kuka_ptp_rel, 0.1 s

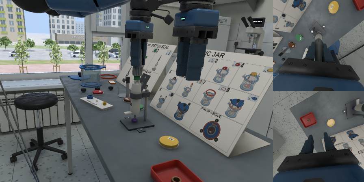R joints 11 34 76 0 -110 -11, 613 -321 232, 0 0 -100, 0 100 0, 36. L joints -32 38 66 0 -104 168, 563 -86 221, 0 0 -100, -69 -72 0, 25. Torso joints 801. Base. Camera 402 -701 304, 24 93 -27, 97 -24 5

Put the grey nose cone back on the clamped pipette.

L: PTP_REL {A1 0.00, A2 -0.12, A3 -0.26, A4 0.01, A5 0.37, A6 0.01}
L: GRIP(0.2)
